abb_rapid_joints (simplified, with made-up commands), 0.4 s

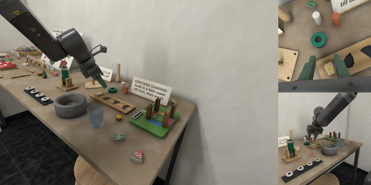R joints -26 33 103 -46 24 -94, 590 136 867, 52 -7 -85, -32 -94 -11, 39. Torso joints 350. Base. Camera 192 -328 1114, 77 48 -43, 56 -82 9
MoveAbsJ [-26.0,32.9,103.1,-46.1,24.0,-94.3], v10, fine, tool0;
g_MoveTo 38.7;
Set_torso [350.2];
Set_base [0.0,0.0,0.0];

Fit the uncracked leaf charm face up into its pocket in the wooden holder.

MoveAbsJ [-23.5,36.3,86.6,-20.9,38.1,-91.8], v300, fine, tool0;
g_MoveTo 41.7;
Set_base [-0.3,0.1,0.0];
